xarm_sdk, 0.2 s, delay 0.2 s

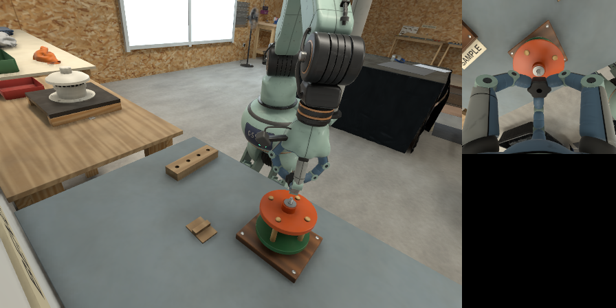R 445 328 995, 0 0 -100, -90 -44 1, 27, tips 0 -21 131, 19 10 132, -19 11 131. Base. Camera 846 460 1312, -67 -51 -55, -65 76 9
arm.set_servo_cartesian([444.7, 328.0, 994.6, 179.7, -0.1, -64.1])
arm.set_gripper_position(161)
arm.move_thumb(0.0, -20.8, 131.0)
arm.move_index(18.9, 10.2, 131.6)
arm.move_middle(-19.3, 10.6, 131.2)
base.move(0.0, 0.0, 0.0)

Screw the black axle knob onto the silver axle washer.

arm.set_servo_cartesian([439.3, 333.1, 991.6, 179.4, 0.3, -62.1])
arm.set_gripper_position(71)
arm.move_thumb(0.0, -15.8, 128.0)
arm.move_index(9.8, 5.4, 126.6)
arm.move_middle(-10.3, 6.5, 126.2)
base.move(-0.2, -0.1, 0.0)
